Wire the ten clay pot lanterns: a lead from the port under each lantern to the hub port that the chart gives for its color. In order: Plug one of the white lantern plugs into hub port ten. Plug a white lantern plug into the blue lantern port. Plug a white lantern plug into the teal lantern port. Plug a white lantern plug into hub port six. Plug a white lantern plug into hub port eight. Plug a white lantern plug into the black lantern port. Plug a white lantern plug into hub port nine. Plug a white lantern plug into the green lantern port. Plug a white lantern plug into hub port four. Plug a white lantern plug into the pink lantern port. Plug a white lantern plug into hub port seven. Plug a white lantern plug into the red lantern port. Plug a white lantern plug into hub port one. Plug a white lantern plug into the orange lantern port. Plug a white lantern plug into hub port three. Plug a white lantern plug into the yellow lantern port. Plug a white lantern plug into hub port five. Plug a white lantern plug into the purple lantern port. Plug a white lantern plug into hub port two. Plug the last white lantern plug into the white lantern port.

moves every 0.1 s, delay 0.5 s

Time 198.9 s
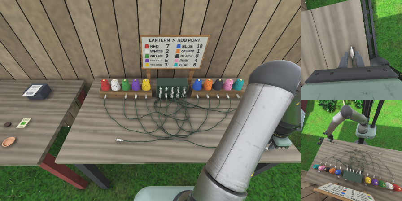C545 R659665327526597497488500401022e578547313 E500546

hold
R500500500500500500478
hold
hold
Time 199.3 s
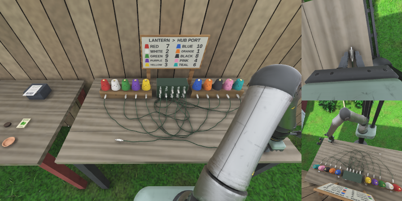C545 R658672327526597497487500401022e581551315 E500546

hold
R500498500
R500488500
R498477501
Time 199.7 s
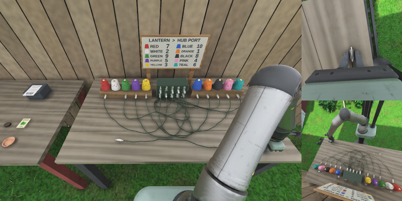C545 R658672327526597497487500401012e581551315 E500546

R488470508500496500500
R476467516500492500500
R467469522500489500500e466479493
R463474525500487500500
R460480528499485500500
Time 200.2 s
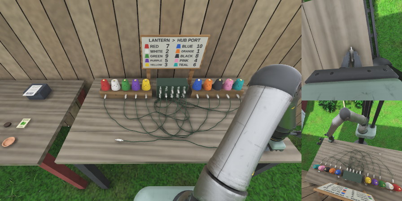C545 R658668327526597497487500401012e579548314 E500546

R458485528499485501500
R457489529500485501500
R456491529500485500500
R456493530500485500500
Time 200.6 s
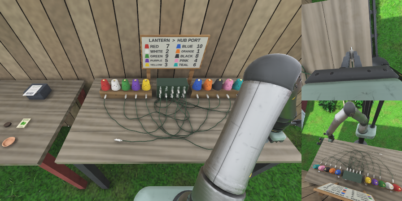C545 R647655335526597501501501400012e565538310 E500546

R456495530500485500500
R456495530500484501500
R455496530500484501500
R456496530500485500500
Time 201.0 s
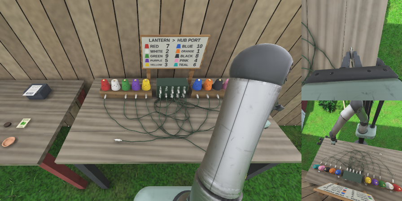C545 R626648349525597507527500404012e553533307 E500546

R456496530500485500500
R456496530500484500500
R456497530500484501500
R455497530500485501500
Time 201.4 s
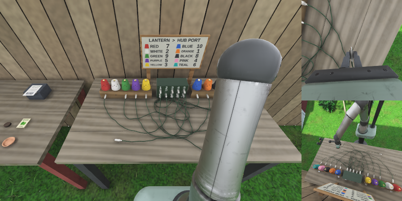C545 R609646361523597512546500411012e546531305 E500546

R456496530501485500500
R456497529501484500500
R455497530500484500500
R455498531500484500500
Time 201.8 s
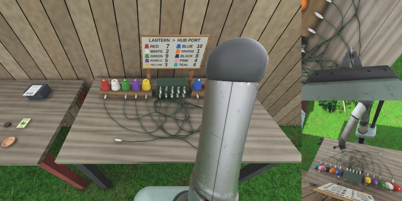C545 R589644374519597517566500425012e540531305 E500546

R455499530500484500500
R456500530500484501500
R456501530500483501500
R456505529501482500500
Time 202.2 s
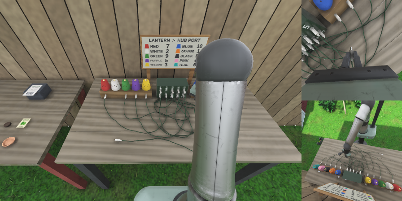C545 R570643387515597521582500443012e535533308 E500546

R458508528501482500500
R465512526500484500500
R474516523500486501500
R486518518501489501500
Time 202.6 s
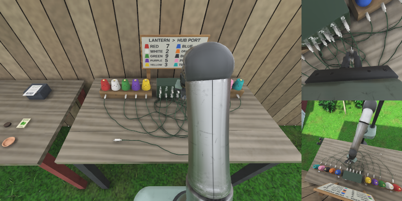C545 R550642401509597523593500465012e531537313 E500546

R496516513501492500500
R500509507
R500503502500499500500
R500500499
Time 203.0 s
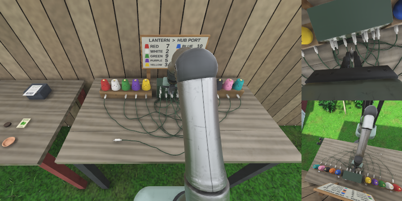C545 R533647413503597525599500490012e529544322 E500546

hold
hold
R500500504499500500500
R500500507
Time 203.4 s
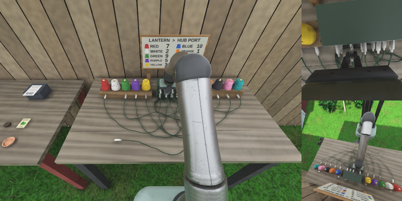C545 R531652418500597526600500499012e530548326 E500546

R500500508
R500500507
R500500507
R501500508
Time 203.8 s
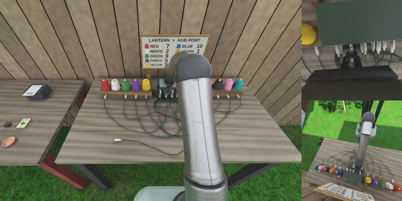C545 R531652418500597525600500500012e530549326 E500546

R500500510
R500501511
R500501511
hold
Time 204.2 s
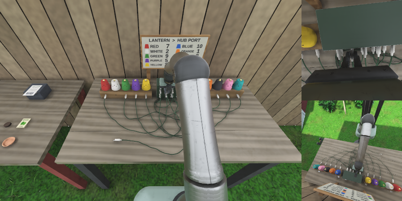C545 R531652421500597524600500500012e530551328 E500546

R501500505
R501500502
R500500500
R500500499
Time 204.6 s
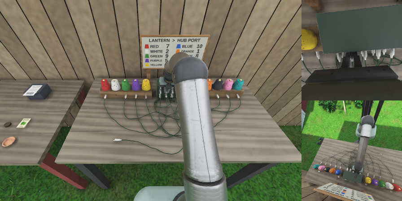C545 R531652423500597523600500500012e530553330 E500546

hold
hold
R501500499499499500510
hold
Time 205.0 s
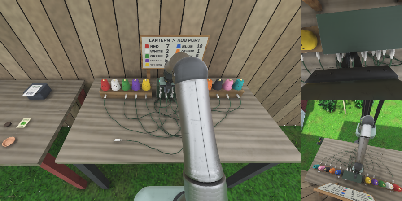C545 R531652422500597524600500500012e530552329 E500546

R500500499
hold
R500495497
R500485492
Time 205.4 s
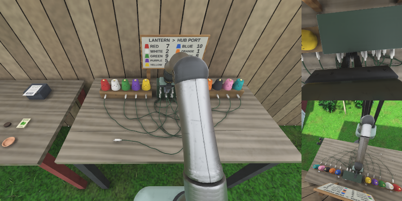C545 R531652422500597524600500500022e530552329 E500546

R493479484501497500500
R482480475501490500500
R473486469501485500500
R470491467501484500500
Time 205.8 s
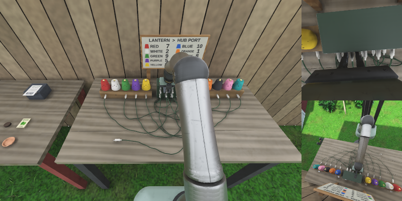C545 R531651422500597524600500500022e530551328 E500546

R468496466500483500500
R467499466500482500500
R467501467501482500500
R468502467501482501500
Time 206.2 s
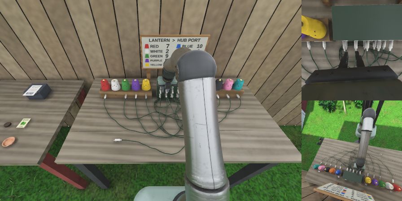C545 R524643412496597526599500513022e530541319 E500546

R468503466500482501500
R468504467500483501500
R467505467501482501500
R468506466501482501500
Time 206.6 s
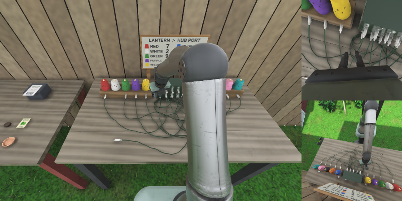C545 R510643397490596525592500539022e530534309 E500546

R468505466501483501500
R468506467500483501500
R468507467500482501500
R469507468500482501500
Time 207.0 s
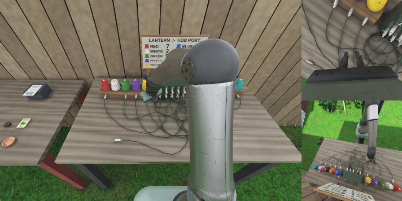C545 R495644382482596523578500563022e530531304 E500546

R469507468500482501500
R469509468500482501500
R470511468500482501500
R471513469500483502500
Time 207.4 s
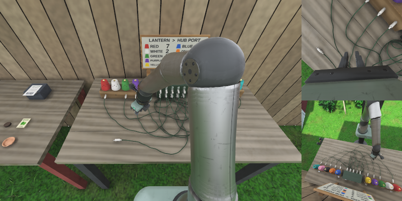C545 R481647368475595518558500581022e529529300 E500546

R472515471500483502500
R474517473500482501500
R479519479500484501500
R488521487500486501500
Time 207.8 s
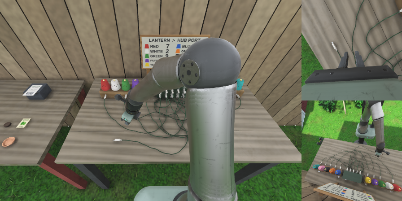C545 R467651354470595511534500594022e527530301 E500546

R495516495500491501500
R498508499500496501500
hold
R501500500
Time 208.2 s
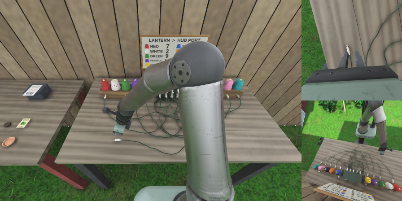C545 R455660341467594502506500600022e523534307 E500546

hold
hold
hold
R500500501
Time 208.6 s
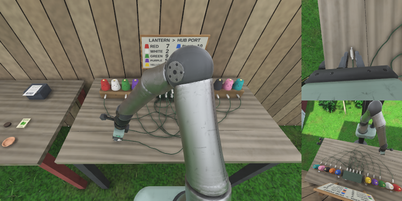C545 R455663341466594500500500600022e523537312 E500546

hold
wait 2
R500510500
R500519499500499500500
R500521499
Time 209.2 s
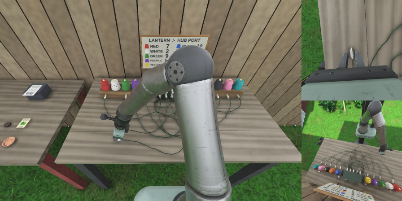C545 R455663341466594500500500600022e523537312 E500546

R500516500
R500509500
hold
hold
R500500501500500500478
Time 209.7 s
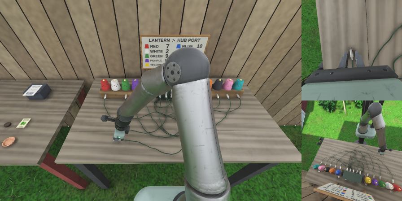C545 R455668341466594499499500600022e521541316 E500546

hold
R500500500
hold
R500498500
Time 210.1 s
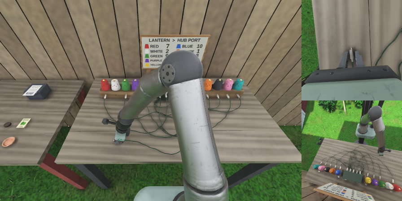C545 R455672341466594500499500600022e520542317 E500546

R500488500
R500477502500502500500e504486483
R498471512500507500500
R494470523500513500500
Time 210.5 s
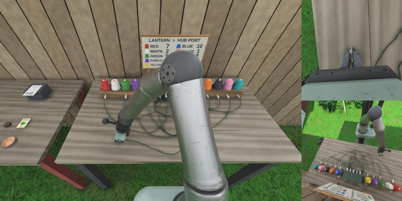C545 R455672341466594499499500600012e521542317 E500546

R493474530500517500500
R492478531500518500500
R493482532500518500500
R493485532500518500500
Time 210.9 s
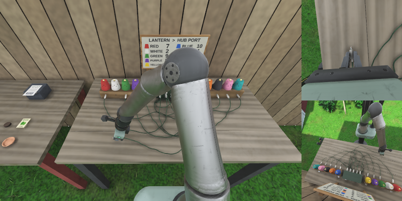C545 R454663343466594501504500600012e522537311 E500546

R493489532500518500500
R493492532501518500500
R493494532501518499500
R492496532500519500500
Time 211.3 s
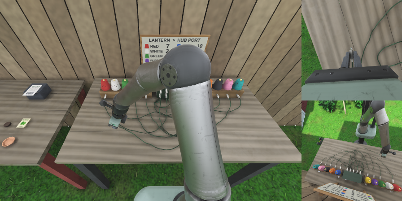C545 R451652358468594511534501594012e518534306 E500546

R493499532500519500500
R493500533501518500500
R493502532501518500500
R493503531500518500500
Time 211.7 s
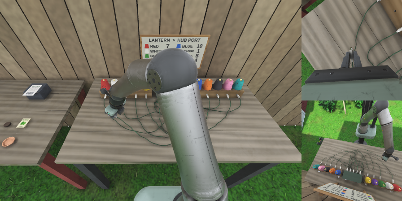C545 R448649371472594519555500583012e511537306 E500546

R493504530500518500500
R493506530501519500500
R493508530501519500500
R494510530500518500500
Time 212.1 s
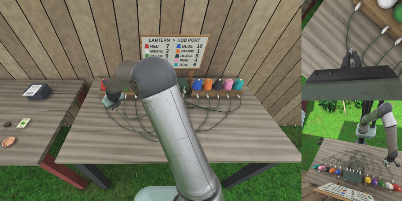C545 R445649385478594526577500564012e501543309 E500546

R494511530500518500500
R494513529501518500500
R494515527501517500500
R496517526500516500500
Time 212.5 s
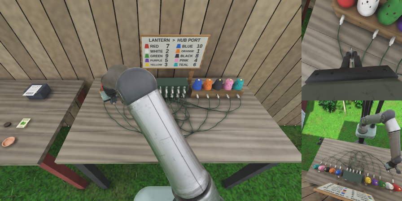C545 R442651399486594531592500540012e491552312 E500546

R497518520500513500500
R499517513501508500500
R500510507501504500500
hold
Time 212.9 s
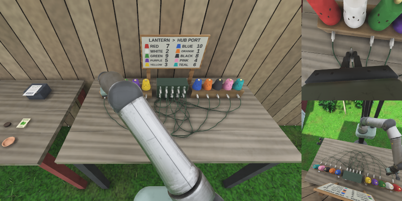C545 R440657411495594534599500514012e483567318 E500546

hold
R500500499
R500501500
R500500504
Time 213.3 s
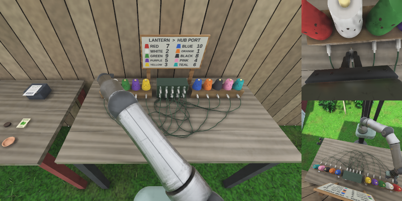C545 R439664418500594534600500499012e480579322 E500546

R500500508499499500500
R500500508
R500500508
R499500507
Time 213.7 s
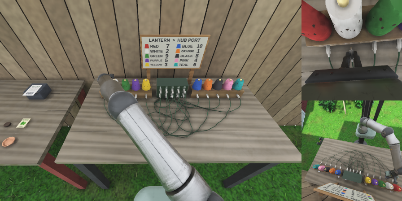C545 R439664418500594534600500500012e480579322 E500546

R500500508
R500500509
R500500511
R500501511
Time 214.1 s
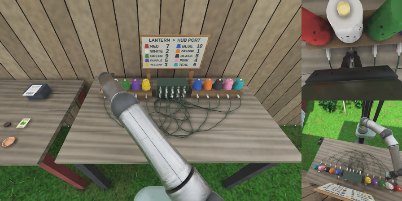C545 R439664421500594533600500500012e481583325 E500546

hold
R500500504
R500500501
R500500499
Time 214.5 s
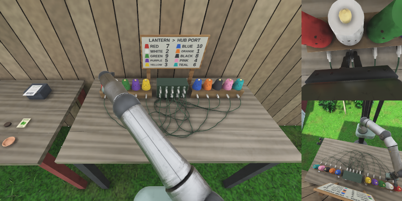C545 R439663423500595532600500500012e482586328 E500546

R500500498
hold
hold
R500500498499500500510
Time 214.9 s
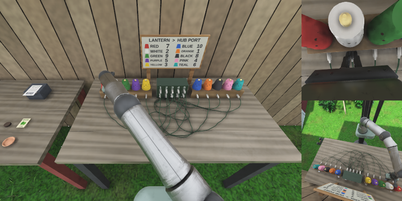C545 R439664423500594533600500500012e482586327 E500546

hold
hold
hold
R500499499
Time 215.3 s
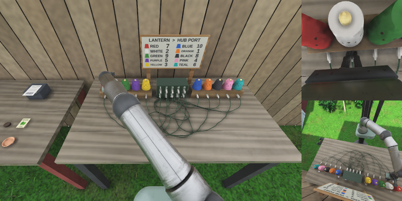C545 R439664423500594534600500501012e482585326 E500546

R500490495
R501479489
R505470480
R510467473500501500504
R514466467
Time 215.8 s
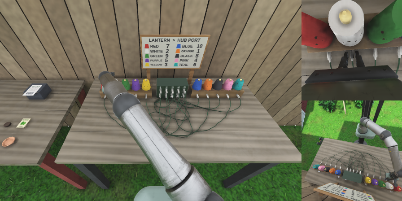C545 R439664422500594533600500501022e482584326 E500546

R518467464500500500521
R519468463
R518468463499500499524e512460465
R516468463
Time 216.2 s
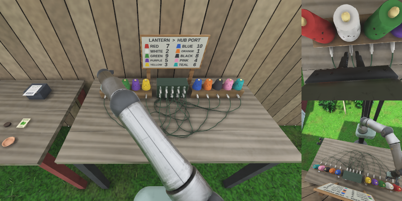C545 R441652414500594533600500500023e482569319 E500546

R515470465500500499511
R512476473
R508483481
R504491490
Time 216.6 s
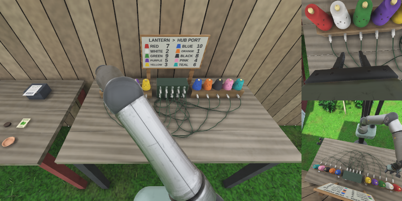C545 R448639400499594534600501500058e487548304 E500546

hold
hold
hold
hold
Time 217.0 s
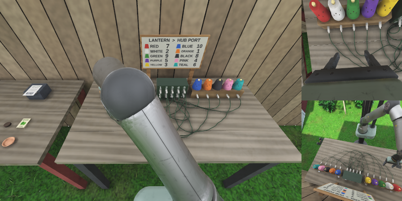C545 R454628386500594534600500500080e494537292 E500546

hold
hold
hold
hold
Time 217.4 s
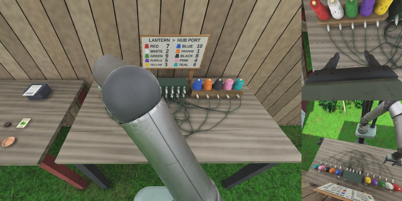C545 R454626385500594534600500500080e494536291 E500546

hold
hold
hold
hold
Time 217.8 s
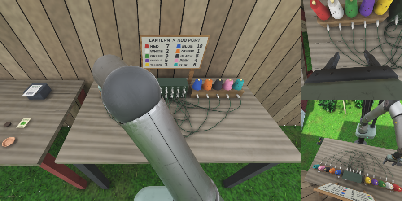C545 R454626385500594534600500500080e494537291 E500546

hold
hold
hold
hold
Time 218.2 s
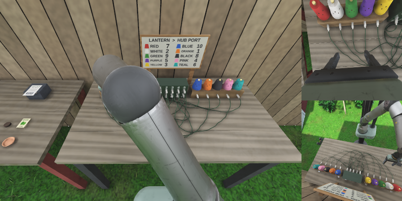C545 R454626385500594534600500500080e494537291 E500546

done
